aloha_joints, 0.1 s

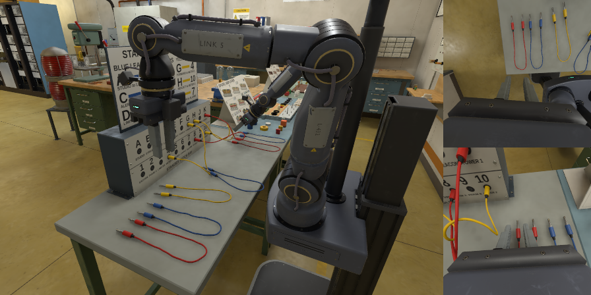R joints 13 11 -7 128 -5 -5 -21, 466 -318 91, 67 0 -74, 0 -100 0, 26. L joints -3 -3 -19 82 -20 94 -27, 341 419 313, 0 1 -100, -15 -99 -1, 26. Torso joints 524. Base. Camera 19 797 544, 39 -81 -43, -90 -44 1
[-0.053, -0.045, -0.331, 1.429, -0.357, 1.646, -0.472, 0.24, 0.227, 0.189, -0.120, 2.231, -0.096, -0.079, -0.371, 0.23, 0.524, 0.000, 0.000, 0.000]

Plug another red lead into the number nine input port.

[-0.053, -0.045, -0.331, 1.429, -0.357, 1.646, -0.472, 0.24, 0.228, 0.194, -0.119, 2.234, -0.096, -0.086, -0.371, 0.23, 0.524, 0.000, 0.000, 0.000]
